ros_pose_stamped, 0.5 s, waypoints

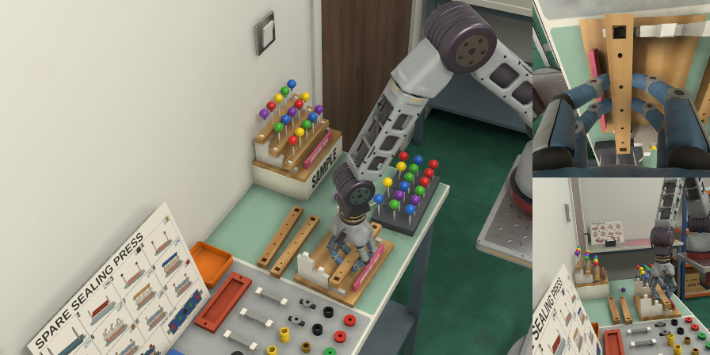R 608 351 62, 1 -2 -100, 100 -6 1, 20, tips 19 -18 146, 18 18 146, -18 18 146, -18 -18 146. Base. Camera 158 1352 1350, 41 -61 -68, -86 -51 -7
pose: {position: {x: 0.6079, y: 0.3509, z: 0.0616}, orientation: {x: 0.729, y: 0.685, z: -0.003, w: 0.008}}
gripper: {position: 0.0203}
thumb: {thumb_x: 0.0186, thumb_y: -0.0180, thumb_z: 0.1459}
index: {index_x: 0.0184, index_y: 0.0183, index_z: 0.1459}
middle: {middle_x: -0.0184, middle_y: 0.0184, middle_z: 0.1457}
ring: {ring_x: -0.0184, ring_y: -0.0179, ring_z: 0.1459}
base: {forward: 0.0000, left: 0.0000, turn_left: 0.000}

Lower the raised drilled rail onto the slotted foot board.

pose: {position: {x: 0.6079, y: 0.3510, z: 0.0529}, orientation: {x: 0.727, y: 0.687, z: -0.004, w: 0.010}}
gripper: {position: 0.0054}
thumb: {thumb_x: 0.0186, thumb_y: -0.0039, thumb_z: 0.1400}
index: {index_x: 0.0184, index_y: -0.0032, index_z: 0.1367}
middle: {middle_x: -0.0184, middle_y: -0.0037, middle_z: 0.1363}
ring: {ring_x: -0.0184, ring_y: 0.0037, ring_z: 0.1365}
